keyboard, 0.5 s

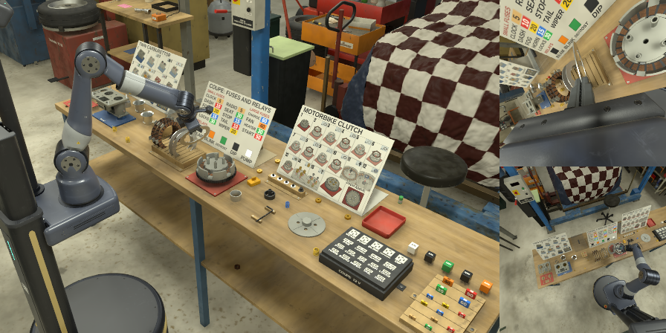R -227 893 1648, 3 79 61, 46 53 -71, 2. Base. Camera 1099, 0 55 84, 100 0 0

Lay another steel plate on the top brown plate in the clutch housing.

> d25 f24 s39 i18 e8 j7 x2
